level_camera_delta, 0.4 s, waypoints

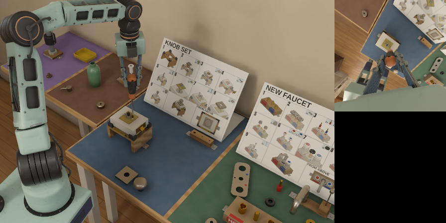R -120 861 1143, -1 100 -1, 97 2 22, 31. Base. Camera 1963, 1 66 75, 100 -1 0

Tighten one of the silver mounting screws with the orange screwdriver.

R496500501502390501469
